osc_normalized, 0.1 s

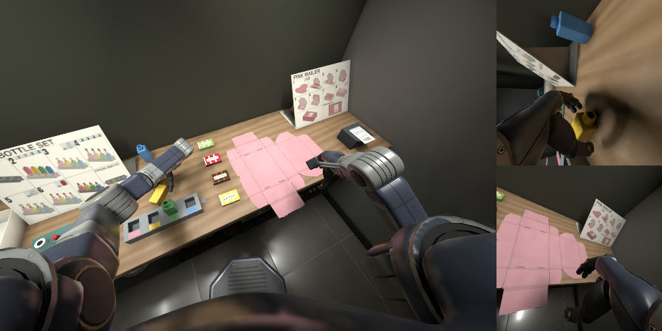R 379 -271 236, -1 0 -100, 98 -21 -1, 68, tips 15 5 125, 24 88 125, 6 89 125, -10 41 66, -21 39 60. L 486 361 33, -55 17 -82, -30 -95 0, 68, tips 15 -5 124, 24 -88 125, 6 -89 125, -10 -41 66, -21 -39 59. Base. Camera 106 -6 711, 57 -4 -82, -7 -100 0

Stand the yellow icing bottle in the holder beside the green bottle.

[0.000, 0.000, 0.000, 0.000, 0.000, 0.000, -0.42, 0.000, 0.000, 0.000, 0.000, 0.000, 0.000, 0.000, 0.000, 0.000, 0.000, 0.000, 0.000, 0.000, 0.000, 0.000, 0.001, 0.003, -0.009, 0.000, 0.000, 0.000, -0.42, 0.000, 0.000, 0.000, 0.000, 0.000, 0.000, 0.000, 0.000, 0.000, 0.000, 0.000, 0.000, 0.000, 0.000, 0.000, 0.000, 0.000, 0.000]
